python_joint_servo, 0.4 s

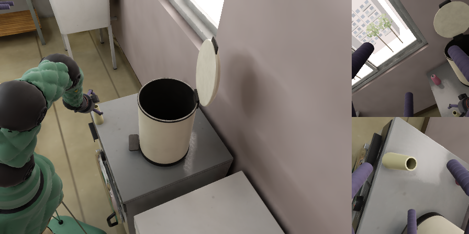R joints -5 18 83 61 32 -21 41, 548 -38 164, 58 15 -80, 77 20 60, 102. L joints -6 -36 28 126 94 38 48, 415 48 742, 64 -76 -7, -76 -63 -13, 102. Torso joints 490. Camera -161 -634 1155, 62 16 -77, 34 -94 8
right.servo_j([-0.093, 0.320, 1.455, 1.062, 0.553, -0.365, 0.714])
right.gripper.move(0.102)
left.servo_j([-0.107, -0.626, 0.489, 2.191, 1.636, 0.670, 0.844])
left.gripper.move(0.102)
torso.move(0.490)

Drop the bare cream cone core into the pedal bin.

right.servo_j([-0.075, 0.390, 1.449, 1.006, 0.482, -0.369, 0.756])
left.servo_j([-0.105, -0.626, 0.490, 2.191, 1.637, 0.674, 0.842])
